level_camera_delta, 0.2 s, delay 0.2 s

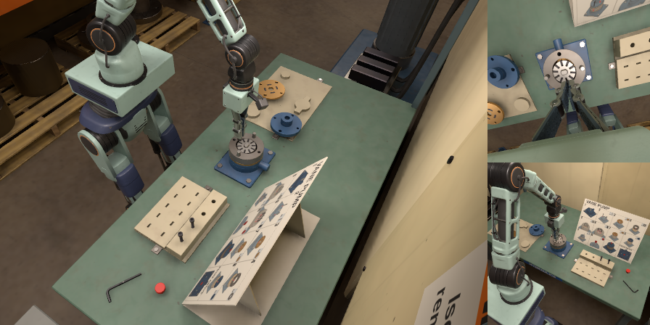R 22 791 753, 1 100 -1, -53 0 -85, 3. Base. Camera 924, 3 78 62, 100 -4 0

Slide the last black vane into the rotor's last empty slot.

R502506503500500500497 B500500500
